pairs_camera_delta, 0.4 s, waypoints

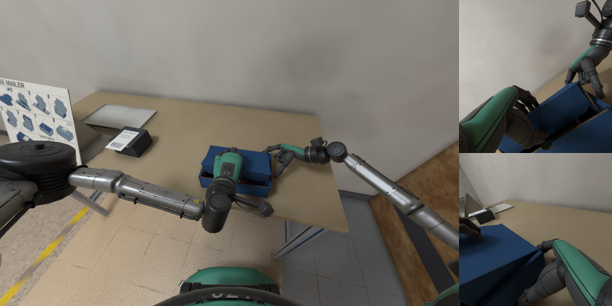R 155 45 595, -68 64 36, -32 -70 64, 91, tips 15 -7 125, 24 100 125, 7 100 126, -10 40 66, -22 39 59. L 21 47 511, 9 14 99, -15 98 -13, 46, tips 15 -14 124, 21 -75 126, 4 -76 125, -13 -73 122, -28 -71 109. Base. Head 0 42. Camera 1314, 0 -67 -74

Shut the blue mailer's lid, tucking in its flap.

R: position x=+0 y=+0 z=+0 grip=+1 thumb thumb_x=+0 thumb_y=+0 thumb_z=+0 index index_x=+0 index_y=+0 index_z=+0 middle middle_x=+0 middle_y=+0 middle_z=+0 ring ring_x=+0 ring_y=+0 ring_z=-1 little little_x=+0 little_y=+0 little_z=+0 | L: position x=+0 y=+3 z=+0 rotation rx=-1.0 ry=-0.2 rz=+0.2 grip=-15 thumb thumb_x=+0 thumb_y=-7 thumb_z=-1 index index_x=+0 index_y=+5 index_z=-1 middle middle_x=+0 middle_y=+2 middle_z=+0 ring ring_x=+0 ring_y=+1 ring_z=+0 little little_x=+0 little_y=+0 little_z=+0 | base forward=+0 left=+0 turn_left=+0.0 | head pan=-0.1 tilt=+0.0
